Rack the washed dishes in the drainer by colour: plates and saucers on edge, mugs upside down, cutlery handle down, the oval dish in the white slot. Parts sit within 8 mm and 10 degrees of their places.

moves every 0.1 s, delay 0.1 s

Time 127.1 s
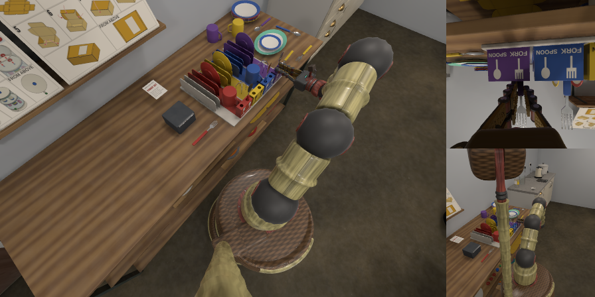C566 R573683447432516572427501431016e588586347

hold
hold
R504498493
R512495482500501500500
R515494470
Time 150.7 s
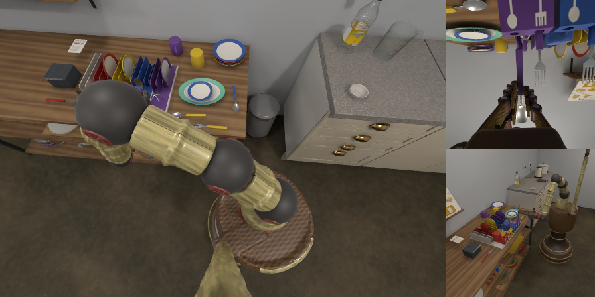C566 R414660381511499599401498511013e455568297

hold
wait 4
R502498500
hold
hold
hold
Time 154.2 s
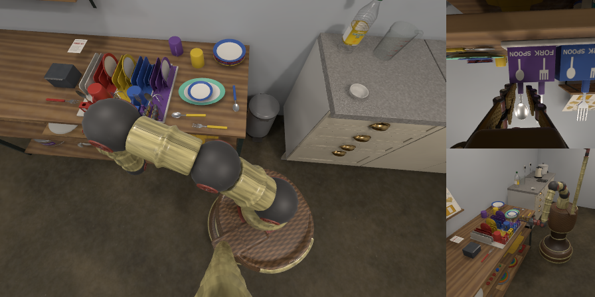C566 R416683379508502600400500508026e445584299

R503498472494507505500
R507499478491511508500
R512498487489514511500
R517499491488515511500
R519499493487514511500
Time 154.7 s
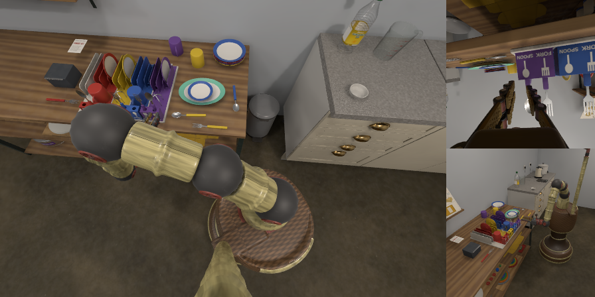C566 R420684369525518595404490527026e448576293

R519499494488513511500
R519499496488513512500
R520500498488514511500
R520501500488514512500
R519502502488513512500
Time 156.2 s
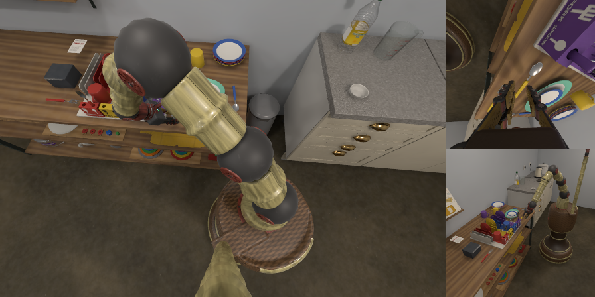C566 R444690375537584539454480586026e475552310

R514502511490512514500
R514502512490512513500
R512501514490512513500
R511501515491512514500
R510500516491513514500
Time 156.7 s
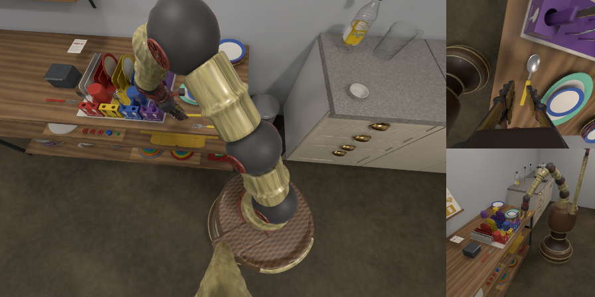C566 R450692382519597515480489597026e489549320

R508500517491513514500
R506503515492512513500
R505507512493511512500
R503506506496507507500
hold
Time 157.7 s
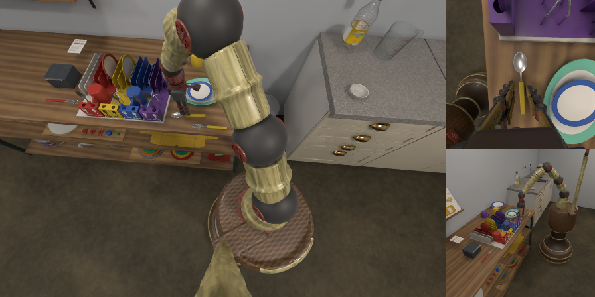C566 R452695389501600500501500600026e496551329

R503515501
R504519501
R503517500
R502513500
R501509499
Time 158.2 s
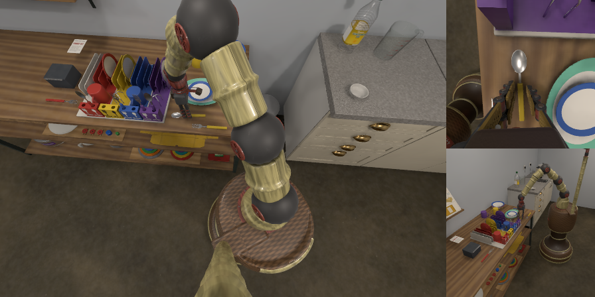C566 R453703389500600499500501600026e494554332

R501504500
hold
hold
hold
R501499499501500501490
R501499499501500501490
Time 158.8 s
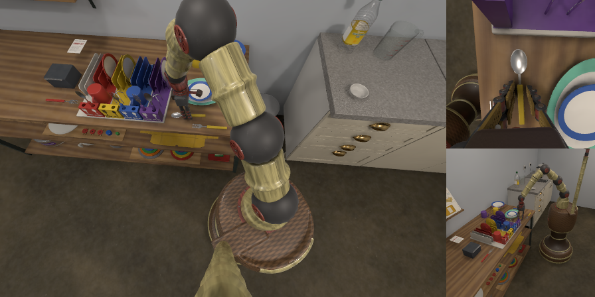C566 R453705389500600500500500600026e493555333

R501499499500500500474
hold
hold
hold
hold
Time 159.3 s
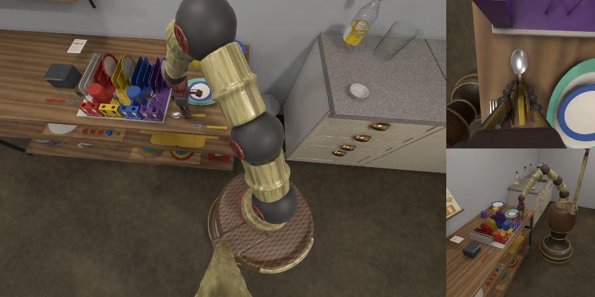C566 R453705389500600500500500600014e493556333

hold
hold
hold
R500490501501501501500
R497475504503503502500
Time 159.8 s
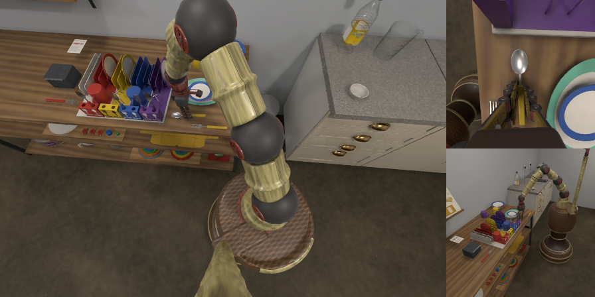C566 R453704389499600500501500600013e494555333

R490461510506507504500
R481454516509510506500
R475453521511513507500
R473454524512514508500
R473456524513513509500
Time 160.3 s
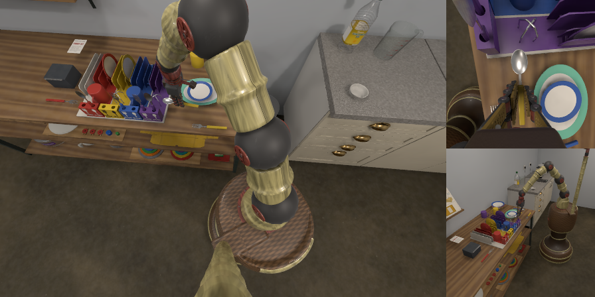C566 R445685397492599515517487598013e497547325

R473456522513512509500
R473456521513513509500
R471457521513513510500
R469459520513512510500
R466461518513512510500
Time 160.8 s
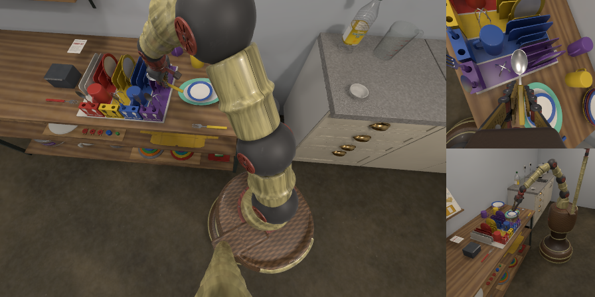C566 R430664408483591539541471586013e499542317

R463464515513512511500
R460468511513511511500
R457472508513511511500e479506496
R455476505513511511500e475510498
R453481502513511511500e471514499
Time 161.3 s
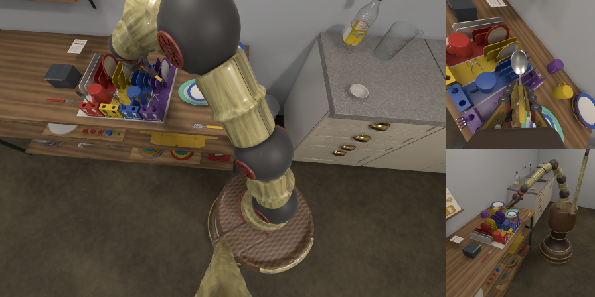C566 R407648415478574563565463566013e491543311

R452486499513512511500e467520499
R451489496513512511500e462524499
R451493493513512511500e458528499
R452497491514511511500e456531498
R454499489514511511500
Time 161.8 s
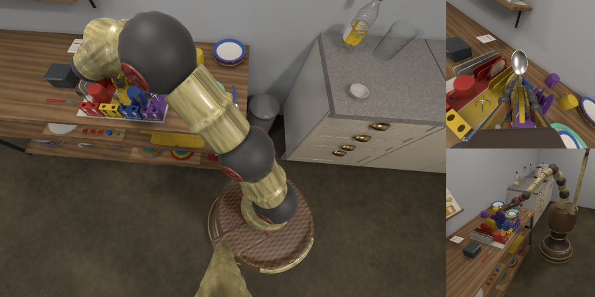C566 R382642413481554582584465542013e474553309

R456501487514511511500
R458502484513511511500
R463506479513511511500
R469510474514511511500
R482515469514511511500
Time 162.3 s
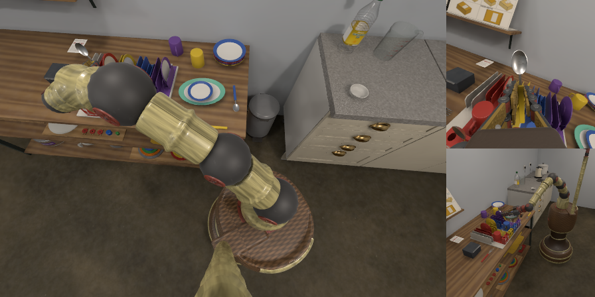C566 R361645404490531595595476518013e454571305

R497519466514511511500
R510520466514510511500
R517521467514510511500
R517524472513510511500
R513528479512509509500
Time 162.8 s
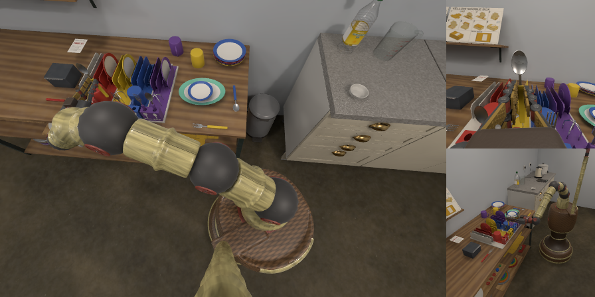C566 R363655388503507600600494498013e443586297

R508524487508507506500
R505513494504503503500
hold
hold
hold
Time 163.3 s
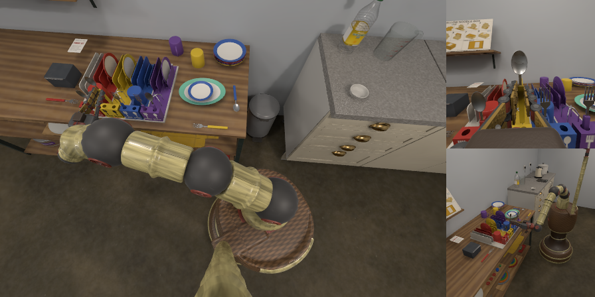C566 R365661385508500600600501492013e439595296

hold
hold
R501499500
R502499500
hold
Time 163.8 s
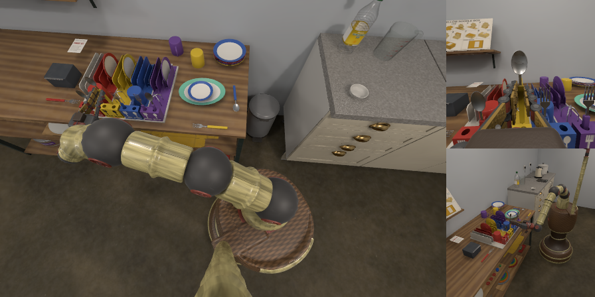C566 R365662385508500600600500492013e439595296

hold
hold
R502502498
R503506498
R503507498
R502504499
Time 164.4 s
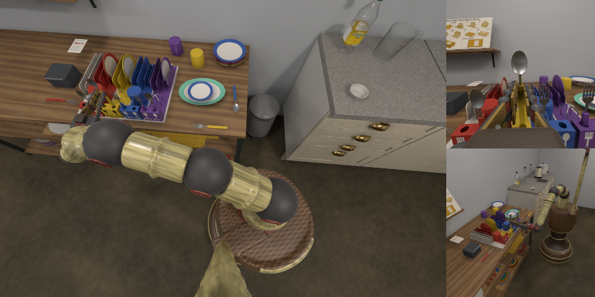C566 R365664385508500600600500492013e439596296

R501504499
R501507499
R501517500
R502526500
R502531500
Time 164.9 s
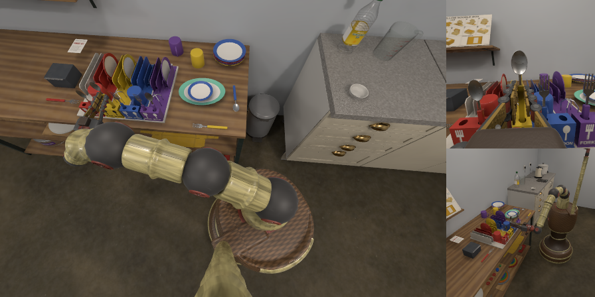C566 R365671385508500600600500492013e437600297

R501528500
R501522500
R502516500
R502506500
hold
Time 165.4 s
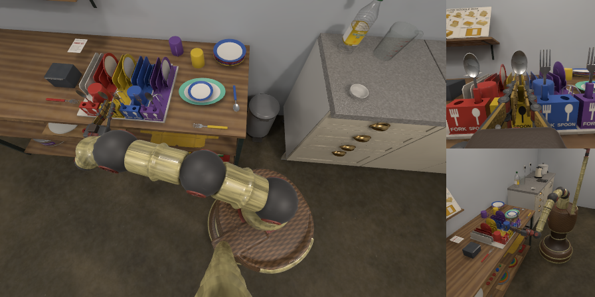C566 R365683385508500600600500492013e435610297

R502500500
hold
R502500500500500500513
hold
hold
hold
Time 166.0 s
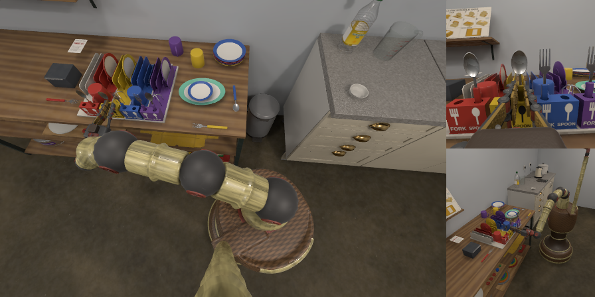C566 R365683385508500600600501492015e435611298

hold
hold
R501498497
R500497486
R501496474499500500500
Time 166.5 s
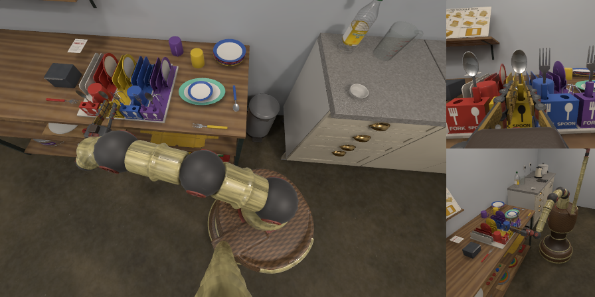C566 R365683384508500600600501492026e435611296

R515494469494499498500
R534491474489499496500
R550488482484499494500
R557490486482499493500
R558491488481499493500
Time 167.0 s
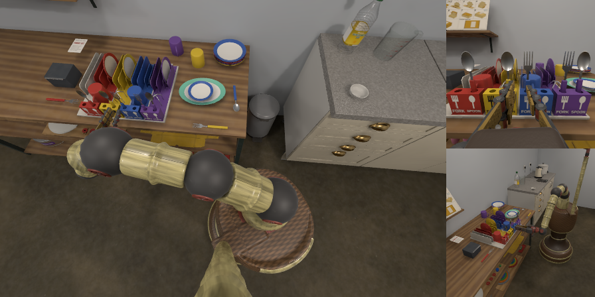C566 R379681372506516599600493495026e444586291

R557492488481499493500
R557491489481499494500
R558491491481499494500
R559491494481500494500
R559493496481500494500
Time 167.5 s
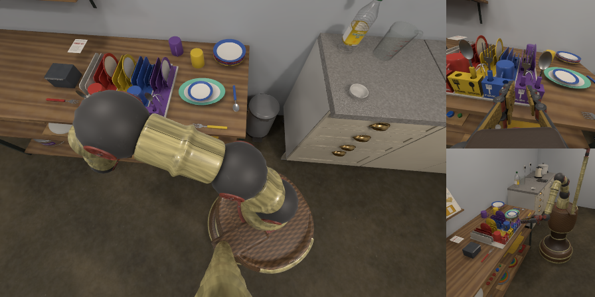C566 R404678367505542590598482503026e461563290

R559494500481500495500
R559495503481501496500
R558495508482501496500
R557497512482501497500
R556498516483501498500
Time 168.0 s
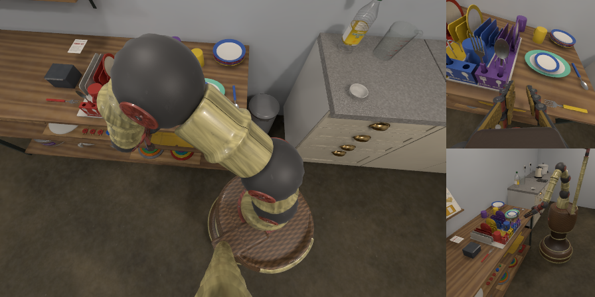C566 R436676368510570571596475511026e489542295

R555499520483502499500
R554501523483502499500
R551502527484503500500
R550503529485503500500
R549504530486503501500
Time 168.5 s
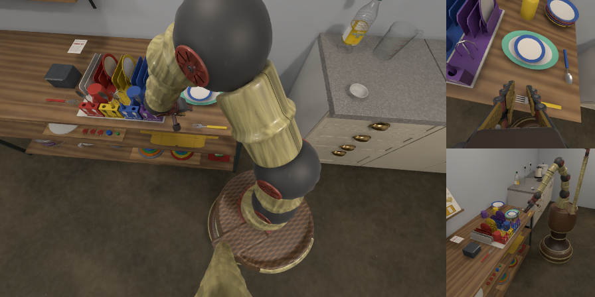C566 R459677378512586549596478515026e502537301

R549505530486503502500
R548506531487503503500
R548508531487504503500
R547509530488504503500
R546511531489504504500
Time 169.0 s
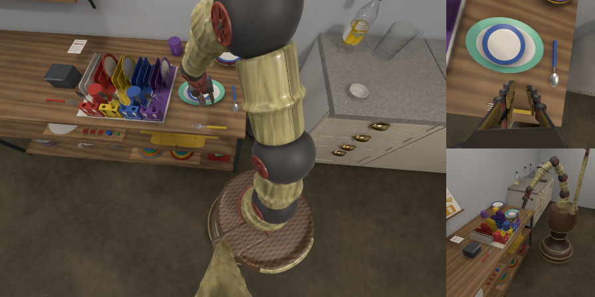C566 R483681394510596525598486514026e512537315

R545513531490504504500
R544515532490505505500
R543517531491505505500
R539520528493504504500
R532521523495503503500
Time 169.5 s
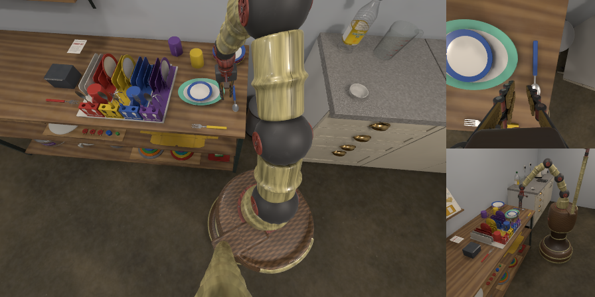C566 R505689410503600505600497508026e522546334

R518514513497502502500
R507504504
hold
hold
hold
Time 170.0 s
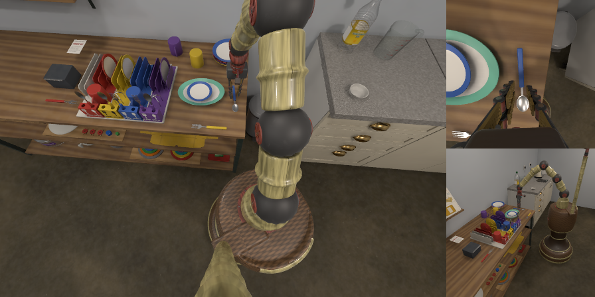C566 R514695416499600500600501505026e526552342

hold
R499498499
R498498499
hold
hold
